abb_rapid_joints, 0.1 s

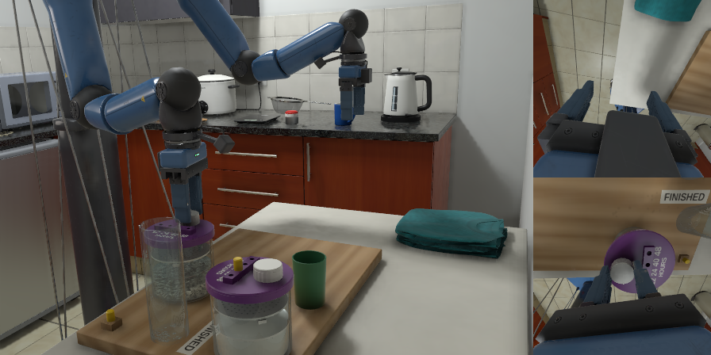R joints 19 7 98 0 -105 152, 461 -343 167, 1 0 -100, 17 -99 1, 39. L joints 2 30 85 0 -115 -2, 597 230 279, 0 0 -100, 0 -100 0, 94. Torso joints 833. Base. Camera 997 -1081 456, -44 86 -25, 90 44 -4
T_ROB_R: MoveAbsJ [18.6,7.5,98.0,-0.1,-105.0,151.9], vmax, fine, tool0;
T_ROB_R: g_MoveTo 39.0;
T_ROB_L: MoveAbsJ [1.5,29.9,85.3,0.0,-115.2,-1.5], vmax, fine, tool0;
T_ROB_L: g_MoveTo 94.0;
Set_torso [832.7];
Set_base [0.0,0.0,0.0];

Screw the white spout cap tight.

T_ROB_R: MoveAbsJ [18.5,7.1,97.9,0.2,-104.9,164.5], vmax, fine, tool0;
T_ROB_R: g_MoveTo 29.6;
T_ROB_L: MoveAbsJ [1.7,30.0,85.3,0.0,-115.2,-1.6], vmax, fine, tool0;
Set_base [0.0,-0.2,0.0];
